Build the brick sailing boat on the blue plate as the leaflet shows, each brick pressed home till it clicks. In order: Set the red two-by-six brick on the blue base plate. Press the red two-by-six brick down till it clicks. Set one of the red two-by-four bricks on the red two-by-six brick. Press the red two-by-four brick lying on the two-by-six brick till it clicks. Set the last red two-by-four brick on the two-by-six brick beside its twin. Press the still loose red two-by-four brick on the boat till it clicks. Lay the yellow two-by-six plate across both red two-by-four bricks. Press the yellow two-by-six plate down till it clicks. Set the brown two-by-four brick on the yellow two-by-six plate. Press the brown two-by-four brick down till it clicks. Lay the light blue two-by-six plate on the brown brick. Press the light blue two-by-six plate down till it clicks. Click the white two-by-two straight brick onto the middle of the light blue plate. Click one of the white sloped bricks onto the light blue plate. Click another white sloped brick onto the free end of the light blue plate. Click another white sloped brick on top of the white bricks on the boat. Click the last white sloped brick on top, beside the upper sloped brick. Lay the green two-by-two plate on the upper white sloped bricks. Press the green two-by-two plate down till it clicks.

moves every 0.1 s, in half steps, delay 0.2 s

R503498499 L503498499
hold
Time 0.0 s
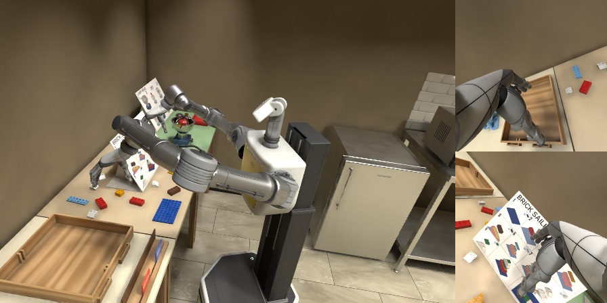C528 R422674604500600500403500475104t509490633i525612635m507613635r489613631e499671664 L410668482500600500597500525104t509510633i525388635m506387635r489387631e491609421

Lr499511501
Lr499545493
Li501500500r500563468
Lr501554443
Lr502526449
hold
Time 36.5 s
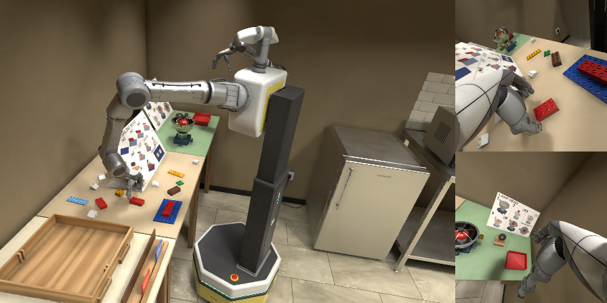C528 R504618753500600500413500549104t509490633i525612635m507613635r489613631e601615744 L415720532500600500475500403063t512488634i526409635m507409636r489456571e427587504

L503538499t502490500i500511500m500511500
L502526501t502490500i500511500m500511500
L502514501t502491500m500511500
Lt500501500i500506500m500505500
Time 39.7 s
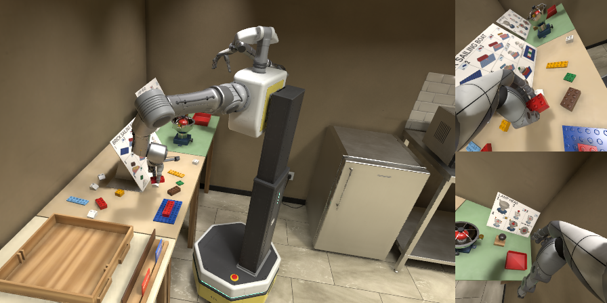C528 R503618753500600500413500549104t509490633i525612635m507613635r489613631e601615744 L438709550501600500538499408025t515470634i526429635m506428635r489454560e453591474

L532484530501470503500t502467487m500516493e530546477
L537484530501466503500t502467487e531556473
L539486520502462501500t502466486e539562475
L537490512501462503500t502466486e539564477
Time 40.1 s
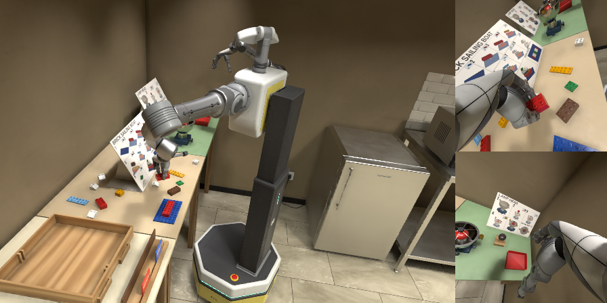C528 R504618754500600500413500549104t509490633i525612635m507613635r489613631e601615744 L445706556501600500557499418025t515470634i526429635m507428635r489454560e461601468

L534494499499462502500t502466486e544564480
L530500493500464500500t503467487e582586467
L525506472500464500500t503467487e630596456
L520512447499462502500t503467487e651580458
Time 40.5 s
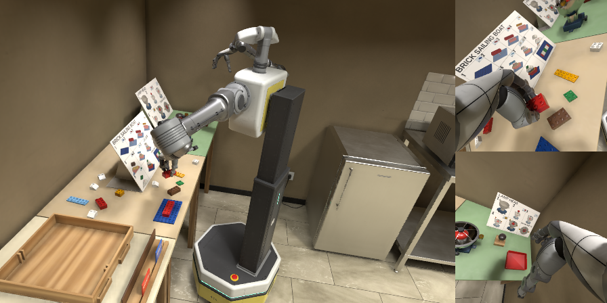C528 R504618753500600500413500549104t509490633i525612635m507613635r489613631e601615744 L452704558501600500577500436025t515470634i526429635m508428635r489454560e472614463

L517518428499462502500t503467487e651550467
L512524419499462502500t503467487e658540477
L510528418499462502500t503467487e661542492
L508532423499464502500t503467487e654546506
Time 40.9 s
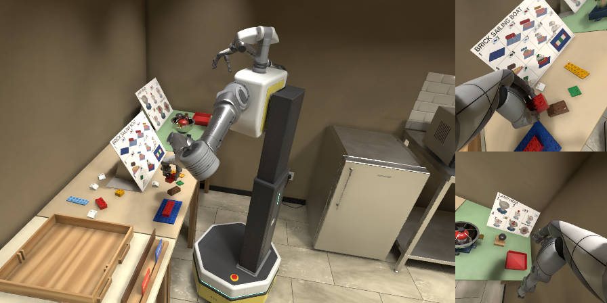C528 R504618753500600500413500549104t509490633i525612635m507613635r489613631e601615744 L456707547501600501591500459025t515470634i526429635m508428635r489454560e503625455

L508538437499468502500t503467487e632554522
L507546456499474502500t503467487e607562532
L504548475500482500500t503467487e581566539
L501544489500490500500t503467487e555554533
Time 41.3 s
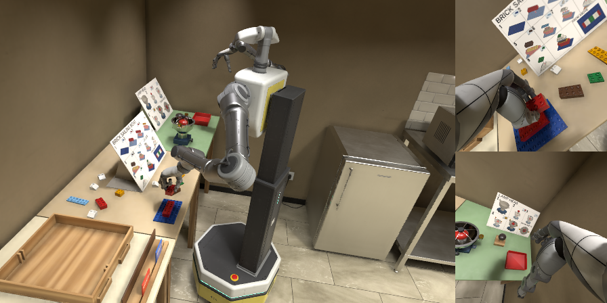C528 R504618753500600500413500549104t509490633i525612635m507613635r489613631e600615744 L457714532500600501598500482025t515470634i526429635m508428635r489454560e530635459

L500530496t503467487
L501514498t503467487
Lt503467487
L502500501t503467487
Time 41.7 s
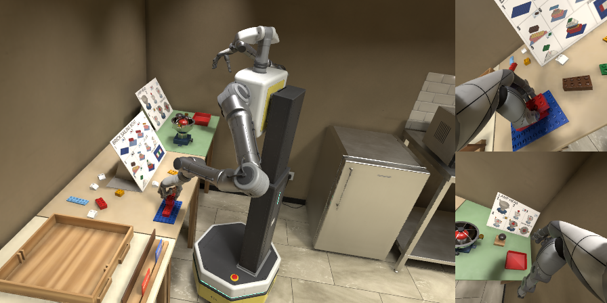C528 R504618753500600500413500549104t509490633i525612635m507613635r489613631e600615744 L457721529500600501599500489025t515470634i526429635m508428635r489454560e537642463

Lt503467487
L502502501500498500500t503467487e511514510
L500506500500494500500t503467487e523528521
L500508500t503467487e522528522
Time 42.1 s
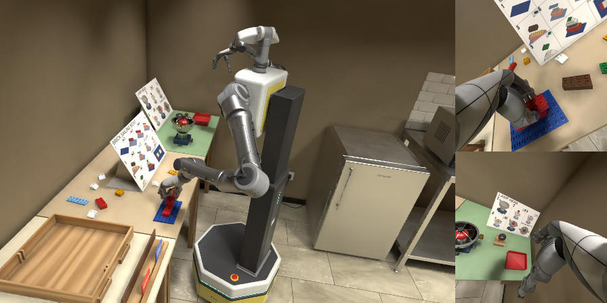C528 R504618753500600500413500549104t509490633i525612635m507613635r489613631e600615744 L458722530500600501599500489025t515470634i526429635m508428635r489454560e538643464

L500506500t503467487e515518514
L500506500t503467487
L501506498t503467487
L501508498t503467487
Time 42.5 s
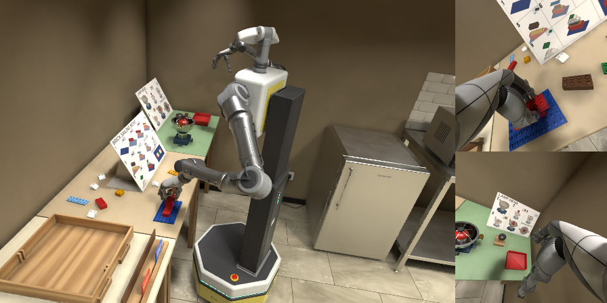C528 R504618753500600500413500549104t509490633i525612635m507613635r489613631e600615744 L457723530500600501600500491025t515470634i526429635m508428635r489454560e541647467

L501510498t503467487e512512513
L501514498t503466487e514518516
L501520498498500499500t504465486e512518515
L502524496t504464485i497518494m498517493e511518514
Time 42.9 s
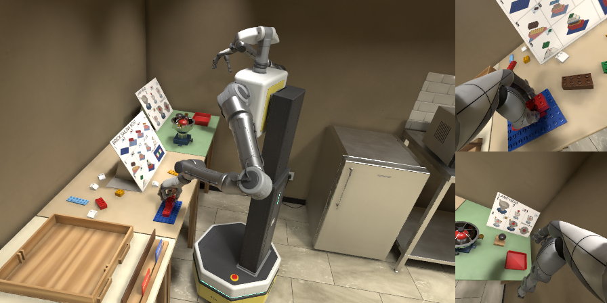C528 R504618754500600500413500549104t509490633i525612635m507613635r489613631e600615744 L457724530500600501600500491025t515470634i526429635m508429635r489454560e542648468

L502528496t504464485e512518515
L502528496t504464485
Lt504464485
Lt504463485
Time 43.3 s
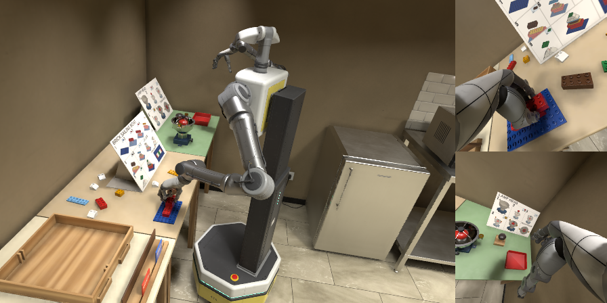C528 R504618754500600500413500549104t509490633i525612635m507613635r489613631e600615744 L457725530499600500600501491025t515471634i526430635m507429634r489454560e545651470

Lt504463485
Lt504463485
L502514496t504463485
L502502496t504463485
L502496496t504463485
L502494496t504464485
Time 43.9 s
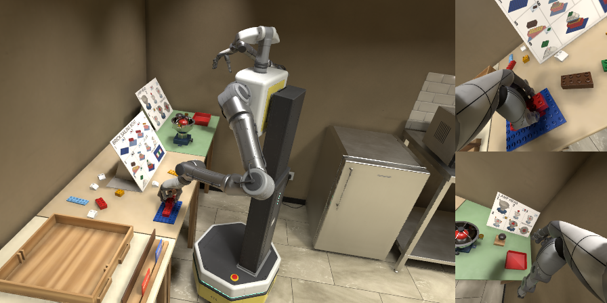C528 R504618754500600500413500549104t509490633i525612635m507613635r489613631e600615744 L457725530500600500600500491025t515471634i526430635m507429634r489454560e544651470

L502494496t504463485m499517493
L503498495t504464485
L500502496t504464485
L499506497t504463485
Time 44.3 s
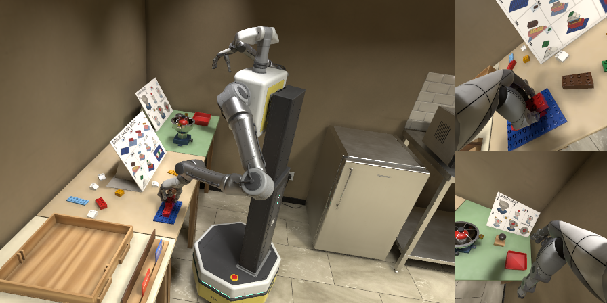C528 R504618753500600500413500549104t509490633i525612635m507613635r489613631e600615744 L457724530500600500600500491025t515471634i526429635m507429634r489454560e545650470

L501510498t504464485
L501512498t504464485
L501516498t504463485
L501520498t504463485
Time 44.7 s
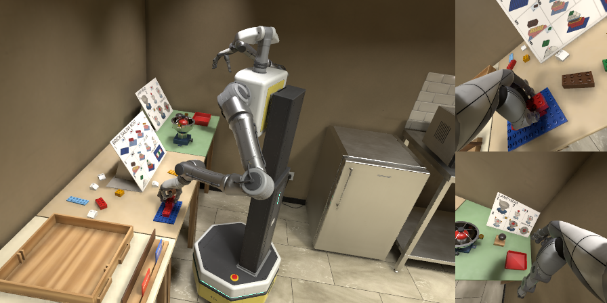C528 R504618754500600500413500549104t509490633i525612635m507613635r489613631e600615744 L457725529500600500600500491025t515471634i526429635m506429634r489454560e544650470

L502526496t504463485
L502530496t504463485
L502530496501498498500t504463485e511518514
Lt504463485e510514512
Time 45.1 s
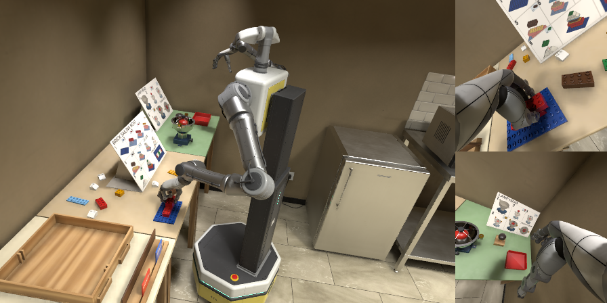C528 R504618754500600500413500549104t509490633i525612635m507613635r489613631e600615744 L457726530500600500600500491025t515471634i526430635m506429634r489454560e544651470

Lt503472489i498513496m500514496
Lt503471488i498514496m500515495
Lt503471488
L504514497t503472489i498511497m500513495
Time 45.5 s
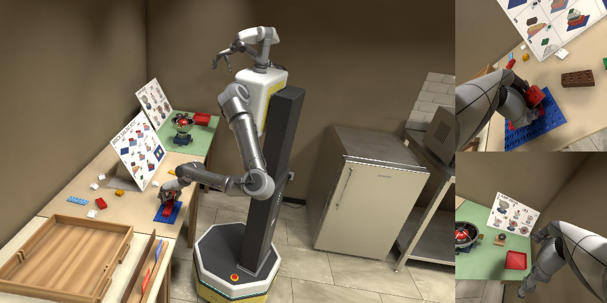C528 R504618754500600500413500549104t509490633i525612635m507613635r489613631e600615744 L457727530500600500600500492015t516465632i525435633m506432634r489454560e545652471

L503504499500500500500t502475491i498509497m500511496
L502494501t502478492i498508497m500510496
L502488501t501482494i499506498m499509497
L502486501t501486495i499504498m499507497
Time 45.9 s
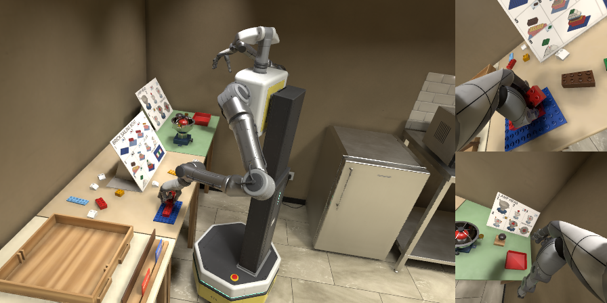C528 R504618753500600500413500549104t509490633i525612635m507613635r489613631e600615744 L457727530499600500600501492014t516464633i525435634m507432634r489454560e546652471

Lt500489496i500503499m499506497
Lt500490497i500503499m500506498
Lt500489496i500504499m500507497
Lt500489496i499505498m500506497
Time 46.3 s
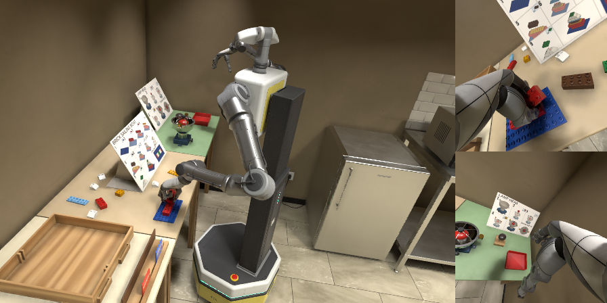C528 R504618754500600500413500549104t509490633i525612635m507613635r489613631e600615744 L457725530499600501600501492015t516464633i525434634m507431635r489454560e546651471

L501498498t499495498i499502499m500502499
L500486500494500499500t499495499i499504499m500504499e506510510
L499470502486500502500t499496500i500503500e531536540
L497468505480500503500t499496499e576584606
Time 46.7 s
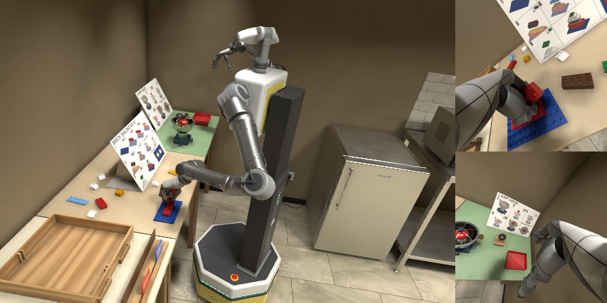C528 R504618753500600500413500549104t509490633i525612635m507613635r489613631e600615744 L457724530500600500600500492000t518454629i524438632m507438632r489454560e546652471

L502480505481500502500t499497500i500502500m499502500e599610662
L507492504485498499500t498501501i500500501m499500501r500499500e578590652
L506498501491500500500t498504501i501499501m500499501e540546594
L501500498496500500500t498504501i501498501m500498501r500500501
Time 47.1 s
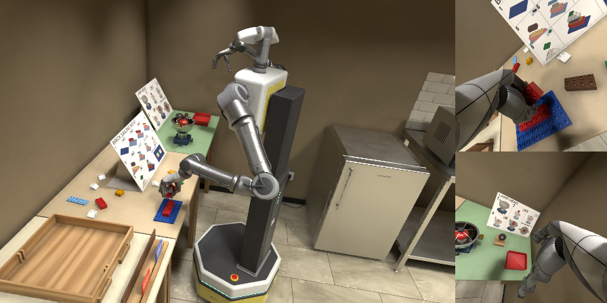C528 R504618753500600500413500549104t509490633i525612635m507613635r489613631e600615744 L457719531499599488600500492001t518455631i524439633m507438633r489454560e561669497

Lt499503501m500499501r500501502
Lt499503502i500497501m500497501r500502503
Lt499503502i500497501r500502504
Lt499503501r500501504
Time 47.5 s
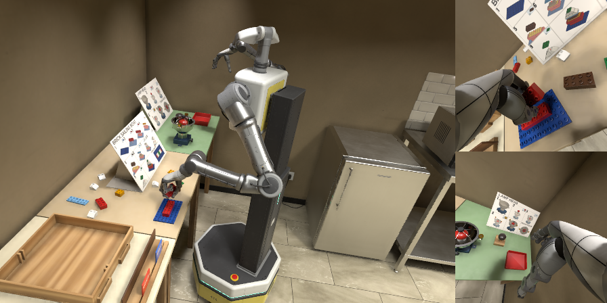C528 R504618753500600500413500549104t509490633i525612635m507613635r489613631e600615744 L457719530499599485600500492007t517460633i525437634m506437634r489454562e563671501

L501500498m500499500r500501504
L497500496503500499500i500499500
L492500494504500497500t500503500m500498500r500501505e480496477
L488500492505500494500i500499500m500499501e469494464
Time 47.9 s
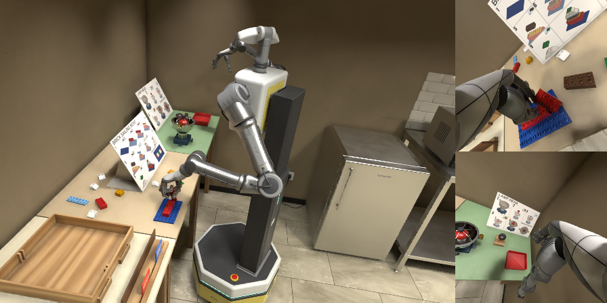C528 R504618754500600500413500549104t509490633i525612635m507613635r489613631e600615744 L457719531499599485600500492013t516464634i525434635m507434635r489456567e563671501

L492500494e476496472
L497500496504500497500e490498488
hold
hold
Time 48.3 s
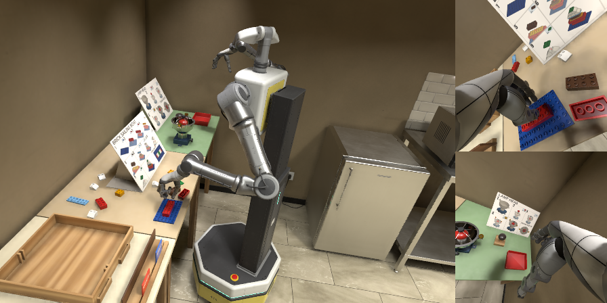C528 R504618753500600500413500549104t509490633i525612635m507613635r489613631e600615744 L456719530502599488600497492017t516466634i525433635m507433636r489457571e558670496

hold
hold
Lt499504501i500494502m500502498
Lt497516503i498480504m499514486
Lt495531502i497467502m499522465
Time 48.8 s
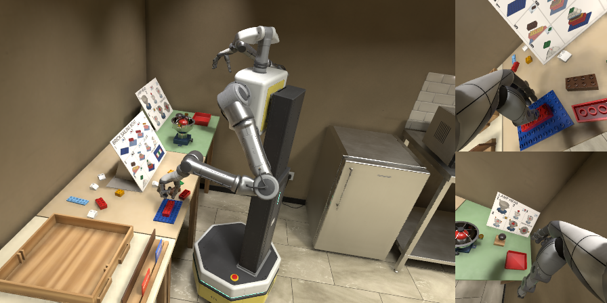C528 R504618754500600500413500549104t509490633i525612635m507613635r489613631e600615744 L456719530502599489600497492017t516466634i525433635m507433636r489457571e558670496

Lt494534499i493464497m500516454
Lt496529496i495474495m501505462
Li494487496m501499480
Lm501499493
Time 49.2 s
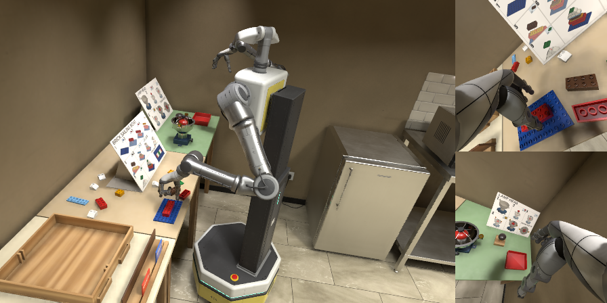C528 R504618754500600500413500549104t509490633i525612635m507613635r489613631e600615744 L456719530502599489600497492057t510499636i521396637m506455593r489457571e558670496

Lm500500497
hold
hold
L498480490t501497501i500506501e487488473
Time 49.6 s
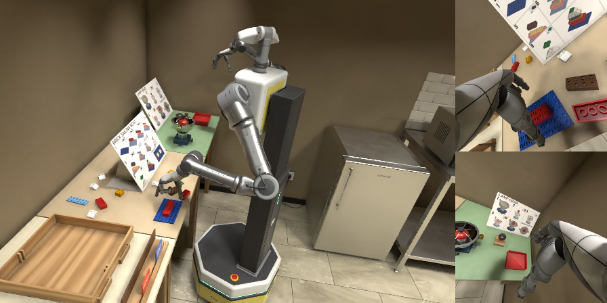C528 R504618754500600500413500549104t509490633i525612635m507613635r489613631e600615744 L456719530502599489600497492073t509510633i516388634m507453580r489457571e558670496

L493460483500498500500t501493501i500509501e471474447
L489440474498492499500t502490501i500511501e455464430
L484436469496486500500t502489500i500511500e446462430
L485450477496486500500t502490500i500511500e451478451
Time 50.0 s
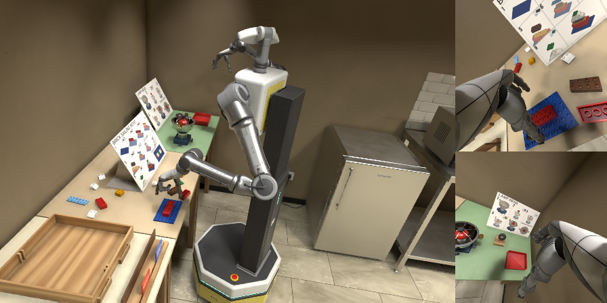C528 R504618754500600500413500549104t509490633i525612635m507613635r489613631e600615744 L455714528502599488600497493065t509505634i516396635m506453580r489457571e556668491

L488472485496486500500t502491500i500511500e463496477
L486484493496486500500t502491500i500511500e435470447
L488486494496484500500t502490500i500505500e378406391
L488490485494482499500t501495500i500501500e349374383
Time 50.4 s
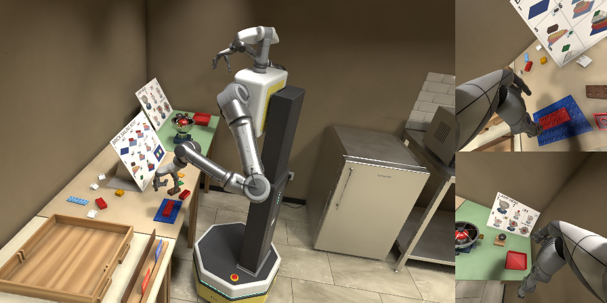C528 R504618753500600500413500549104t509490633i525612635m507613635r489613631e600615744 L452705524503599486600497504045t511493634i516410635m506453580r489457571e547663481

L484492478492474498500t500491499i501512499m500500499r500500499e380432441
L480492481490466497500t500501500i500502500m500499500r500500501e421504496
L480494486490462497500t500499500i500501500e427526512
L480496487488462496500t500500501i499495500m500500501r500500501e414516510
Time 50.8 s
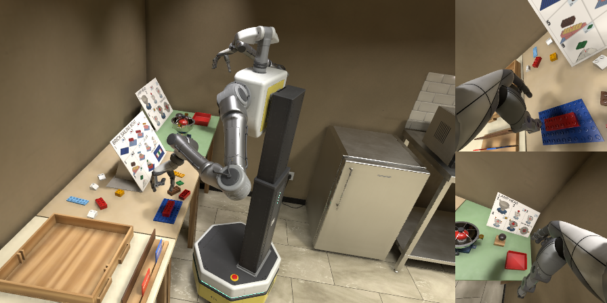C528 R503618753500600500413500549104t509490633i525612635m507613635r489613631e600615744 L448703520507598481597498523030t513483634i517420635m506453579r489457571e520647463

L478500486489462495500t500498500e410510513
L475500487490462493500e410506515
L475502487490462493500e410500515
L477502488490462493500e400480512
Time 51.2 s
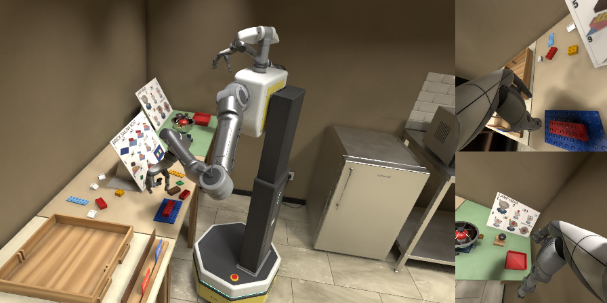C528 R504618754500600500413500549104t509490633i525612635m507613635r489613631e600615744 L444702518515596477587498549032t513483634i516415635m506453580r489457572e503649465

L479504489490462493500e374440506
L480502490493462492500e361410508
L480500490493462492500i500501500e376412515
L484496492494462490500e401430524
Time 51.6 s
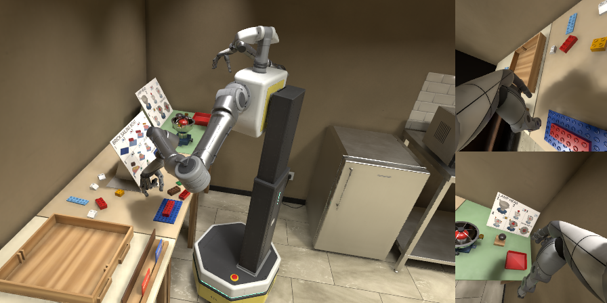C528 R504618753500600500413500549104t509490633i525612635m507613635r489613631e601615744 L440703515525594476571499570032t513483634i516415635m506453580r489457572e479638467

L491496495495462488500e421448527
L494496499495460488500e436466528
L496496503496462489500e448474527
L500494504496462489500e456478525
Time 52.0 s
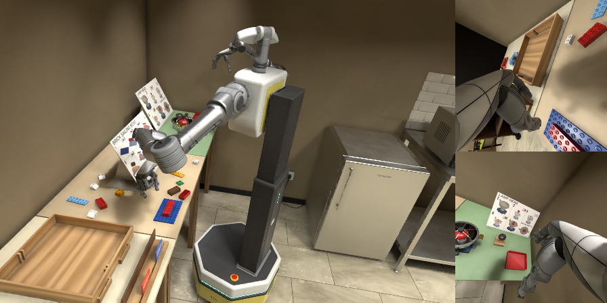C528 R504618753500600500413500549104t509490633i525612635m507613635r489613631e601615744 L437703514537591480549499587032t513483634i516416635m506453580r489457572e462627471

L504494506497462487500e462480521
L506492510499462488500e469488520
L510490512499462488500e476490517
L515490514499462488500e477486515
